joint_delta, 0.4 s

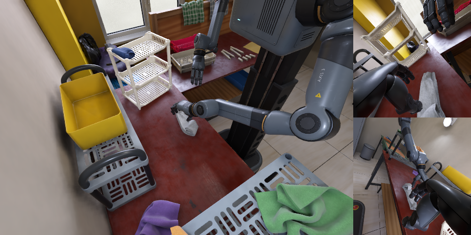R joints -60 64 -22 123 -22 13 33, 187 -224 132, 16 20 -97, 63 74 25, 52, tips 17 13 124, 27 81 125, 6 81 125, -16 81 121. L joints 28 35 -85 98 13 -16 22, 368 -87 72, 7 -23 -97, -28 93 -24, 57, tips 16 -10 123, 27 -84 125, 6 -84 125, -16 -84 121. Torso joints 801. Base. Camera 666 444 743, -29 -59 -75, -88 47 -3

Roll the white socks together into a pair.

R500500500500500500500501t500500500i500500500m500500499r500500500 L368546590522422583484501t500500500i500500500m500501499r500500500 B500500500
